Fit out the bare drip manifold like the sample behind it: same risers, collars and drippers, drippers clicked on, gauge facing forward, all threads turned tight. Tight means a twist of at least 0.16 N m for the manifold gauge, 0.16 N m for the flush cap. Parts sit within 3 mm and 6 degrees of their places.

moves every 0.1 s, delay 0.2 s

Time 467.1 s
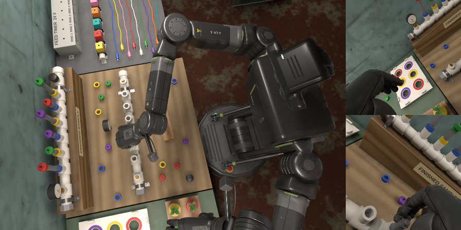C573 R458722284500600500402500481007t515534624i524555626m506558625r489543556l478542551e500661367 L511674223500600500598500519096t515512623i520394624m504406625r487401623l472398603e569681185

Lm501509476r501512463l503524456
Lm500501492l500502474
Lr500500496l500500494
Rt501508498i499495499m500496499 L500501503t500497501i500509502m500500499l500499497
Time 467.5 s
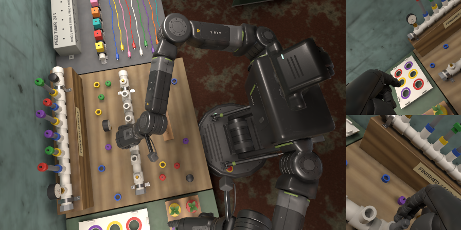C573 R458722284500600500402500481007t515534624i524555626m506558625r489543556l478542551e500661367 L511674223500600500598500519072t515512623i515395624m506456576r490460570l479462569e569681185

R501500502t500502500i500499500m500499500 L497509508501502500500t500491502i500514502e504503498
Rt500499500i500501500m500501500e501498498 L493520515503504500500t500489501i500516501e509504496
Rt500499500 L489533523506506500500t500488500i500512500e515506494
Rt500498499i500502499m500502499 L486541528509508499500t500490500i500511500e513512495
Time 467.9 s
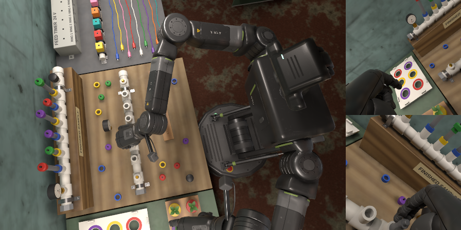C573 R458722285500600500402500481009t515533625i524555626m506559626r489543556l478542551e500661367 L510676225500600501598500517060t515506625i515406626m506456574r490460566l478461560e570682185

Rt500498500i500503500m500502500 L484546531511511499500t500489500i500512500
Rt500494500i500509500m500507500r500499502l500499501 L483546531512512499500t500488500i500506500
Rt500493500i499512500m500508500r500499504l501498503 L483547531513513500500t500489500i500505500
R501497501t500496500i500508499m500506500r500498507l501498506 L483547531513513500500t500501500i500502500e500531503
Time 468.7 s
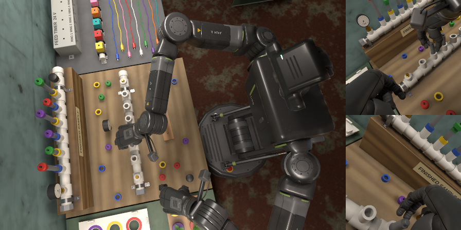C573 R458721285500600500402500481027t514526624i524568625m506568625r490540562l478540556e500660367 L499708246506596526599496490028t515486625i516428625m506456574r490460566l478461560e573697185

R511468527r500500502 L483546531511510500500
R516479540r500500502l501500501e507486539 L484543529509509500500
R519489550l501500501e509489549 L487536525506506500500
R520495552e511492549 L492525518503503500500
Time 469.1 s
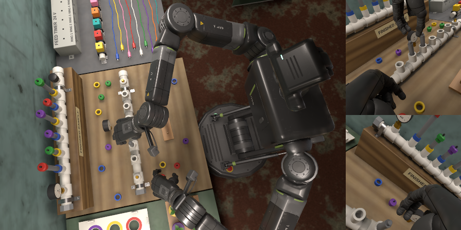C573 R460709289500600500402500481029t514525624i524569625m506569625r490540565l478540558e502654372 L492726258513591540596498473026t515482625i515425626m506456575r490460566l479461559e570708189

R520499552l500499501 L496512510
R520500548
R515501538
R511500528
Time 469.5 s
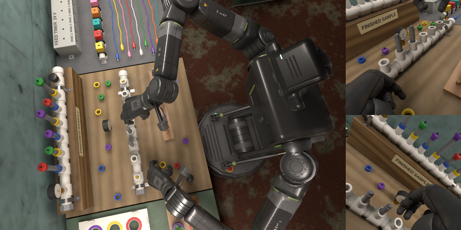C573 R467706308499600499402499481030t514524624i524570625m506570625r490540566l479540559e507651391 L488737266516588544595500467026t515482625i515424626m506456575r490460566l479461559e566715193

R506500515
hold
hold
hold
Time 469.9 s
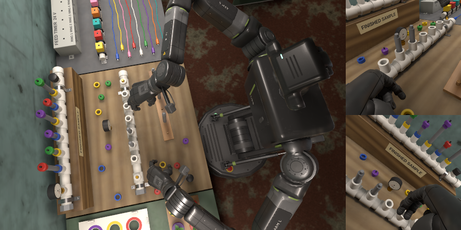C573 R472707319500600499402499481031t514524624i524570625m506570625r490540566l478539559e510652403 L488737266515588544595500468026t515482625i515424626m506456575r490460566l479461559e566715193

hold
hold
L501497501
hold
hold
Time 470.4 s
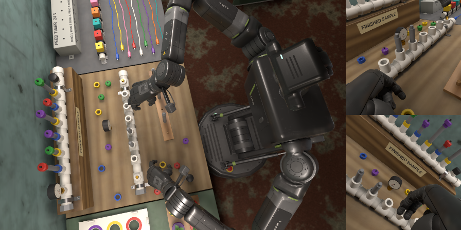C573 R472707319500600500402500481031t514524624i524570625m506570625r490540566l478539559e510652403 L488737266515588544595500468026t515482625i515424626m506456575r490460566l479461559e566715193

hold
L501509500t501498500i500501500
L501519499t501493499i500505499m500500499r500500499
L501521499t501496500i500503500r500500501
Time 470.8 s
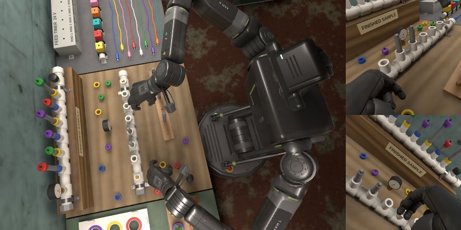C573 R472707319500600500402500481031t514524624i524570625m506570625r490540566l478539559e510652403 L488737266515588544595500468026t515482625i515424626m506456575r490460566l479461559e566715193

L500513499t500495500i500505500r500500501
L501505500m500500501
L501501501t500496500i500505500m500500501
L501499501t500496500i500505500
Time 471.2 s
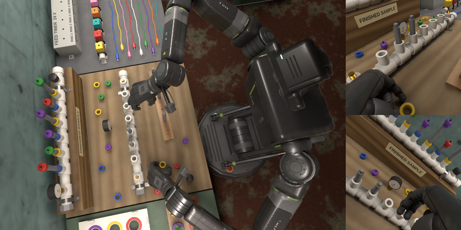C573 R472707319500600500402500481031t514524624i524570625m506570625r490540566l478539559e510652403 L488744265515588544595500468017t515475624i515430625m506457574r490460567l479461559e568718193

Lt500496500i500505500
Lt500496500i500505500
Lt499499500i499502500r500500499
Lt499495498i500505498m500500499
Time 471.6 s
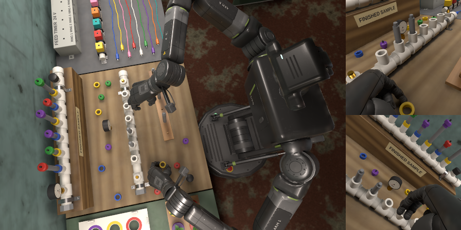C573 R472707319500600500402500481031t514524624i524570625m506570625r490540566l478539559e510652403 L488744265515588544595500468013t516473625i516434626m506457574r490460567l479461559e568718193

L500493501t500490497i501509497m500500497r500500497l500500498
L498483502500498500500t501488497i502511497r500500497
L492469506500494500500t501493498i501507498m500500497r500500497l501500497
L483461512500488500500t500496499i500504499m500500497r500500497
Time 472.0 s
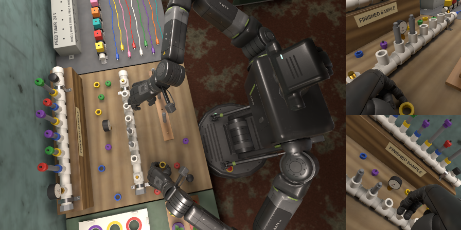C573 R472707319500600500402500481031t514524624i524570625m506570625r490540566l478539559e510652403 L488743265515588544595500468011t515472624i515435625m506456573r490460565l479461558e568718193

L475457518500484500500m500500497r500500497l501499498e468486511
L469460521500481500500m500500497l500499498
L467464523500480500500i501504499m500500497r500499498
L465467524500480501500
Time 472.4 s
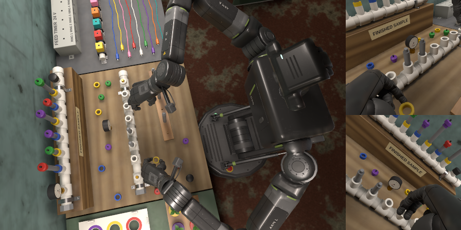C573 R472707319500600500402500481031t514524624i524570625m506570625r490540566l478539559e510652403 L479727271507588547599499487012t515472624i515435625m506456568r490460561l479460555e556712197

L465467524500481501500
L465469523500483500500r500499499
L470478520500487500500t501494499i501505499
L478491515499492500500t501495499i500504499
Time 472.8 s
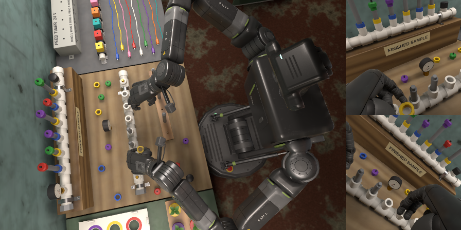C573 R472707319500600500402500481031t514524624i524570625m506570625r490540566l478539559e510652403 L466716279496588547600500509012t515472624i515435625m506456566r490459560l479460554e545709205

L487500509499496501500
hold
Lt500496499
hold
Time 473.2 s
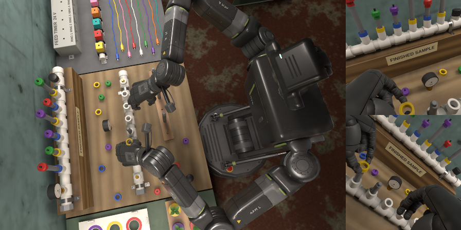C573 R472707320500600500402500481031t514524624i524570625m506570625r490540566l478539559e510652403 L458713284492589546598500519011t516472624i515434625m506456566r490459559l479460554e535705214

hold
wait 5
L501504500
L502508500
L502513500
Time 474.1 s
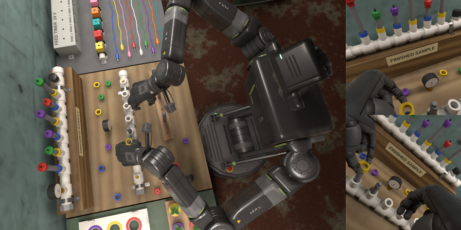C573 R472707319500600500402500481031t514524624i524570625m506570625r490540566l478539559e510652403 L458713284491588546598500519012t515472624i515434625m506456566r490459559l479460554e535705214

L501515500
L501521500
L501526500
L501523500
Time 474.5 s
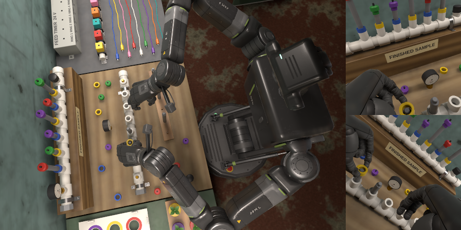C573 R472707319500600500402500481031t514524624i524570625m506570625r490540566l478539559e510652403 L458719284491588546598500519012t515472624i515434625m506456566r490459559l479460554e537709214

L501515500
L501506500
hold
hold
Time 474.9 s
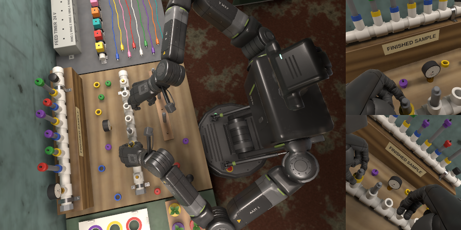C573 R472707319500600500402500481031t514524624i524570625m506570625r490540566l478539559e510652403 L458726284491588546598500519012t515472624i515434625m506456566r490459559l479460554e539713213

hold
L501499500t500498500i500502500
L501500500t500499500i500501500
Lt500501500i500499500
Lt500502500i500498500
Lt500503500i500497500
Lt500503500i500497500
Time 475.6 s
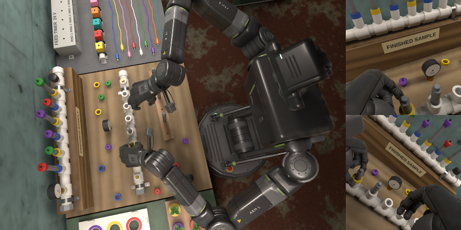C573 R472707319500600500402500481031t514524624i524570625m506570625r490540566l478539559e510652403 L458727284491588546598500519014t515473624i515433625m506456566r490459559l479460554e539713213

Lt500505500i500495500m500500502r500500502l500500502
L501492498m500499504r500502503e499494497
L502481494500499500500m500500506r500502503e499488495
L502468491500497500500t500504500i500497500m500500505r500501503l500500502
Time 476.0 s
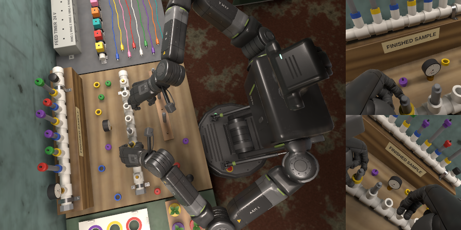C573 R472707319500600500402500481031t514524624i524570625m506570625r490540566l478539559e510652403 L458727284491588546598500519021t515478624i515428625m506456568r490459561l479460556e539713213

L501460493500494500500t500503500
L492465492500491500500m500500502r500500502l500500502
L479481488500489500500r500500502
L467500480500486500500
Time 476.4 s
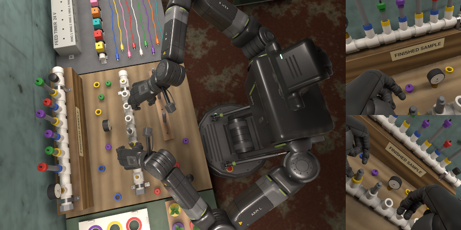C573 R472707319500600500402500481031t514524624i524570625m506570625r490540566l478539559e510652403 L458716281489588545597500524025t515481624i515425625m506456573r490460564l478460557e538708212

L459515474500484500500l500501501
L457523472500482500500
L456528472500481500500e490503516
L459532475500482501500e490504518
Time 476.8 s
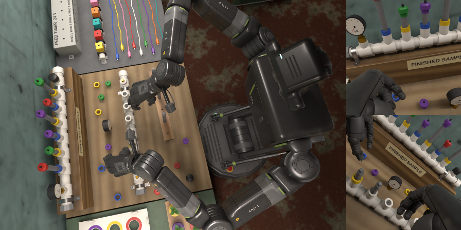C573 R472707319500600500402500481031t514524624i524570625m506570625r490540566l478539559e510652403 L445716274481588543591500541026t515482624i515425625m506456574r490460566l478460559e534705216

L462536476500483501500
L471536482500487501500
L483533489500491501500
L492524495499495501500
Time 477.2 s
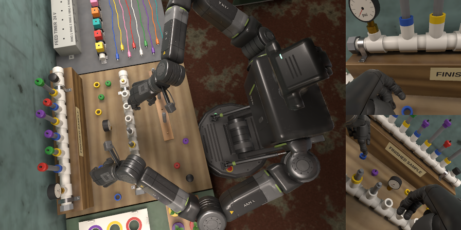C573 R472707319500600500402500481031t514524624i524570625m506570625r490540566l478539559e510652403 L429729264472588538579499561026t515482624i515425625m506456574r490460566l478461559e530706222

L498512498
hold
hold
hold
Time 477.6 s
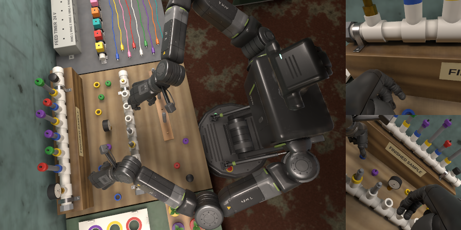C573 R472707319500600500402500481031t514524624i524570625m506570625r490540566l478539559e510652403 L425737262469588535576500565026t515482624i515425625m506456574r490460566l478461559e529710226

L502508500t500498500i500502500
L502516500t500496500i500504500l501500500
L502518500t500498500i500502500
L501511500t500496500i500505500
L501505500t500496500i500505500
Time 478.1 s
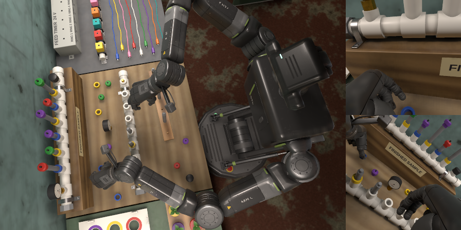C573 R472707319500600500402500481031t514524624i524570625m506570625r490540566l478539559e510652403 L426740262469588535576500565024t515480624i515426625m506456574r490460566l478461559e530712226

Li500505500
Lt500496500i500505500
Lt500496500i500505500
Lt500496500i500505500
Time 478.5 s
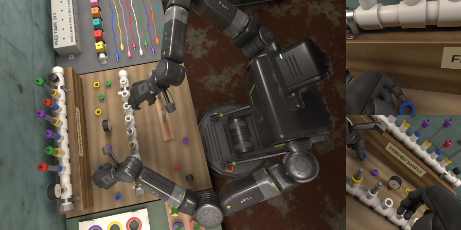C573 R472707319500600500402500481031t514524624i524570625m506570625r490540566l478539559e510652403 L426744262469588535576500565017t515476624i515432626m506456574r491460566l479461559e531713227

Lt500501500i500501500
Lt500496499i501505498
L502493501500502500500t500491498i501509497m500500497r500499498l500500498
L503483503500504500500t501488497i502511497r500500497
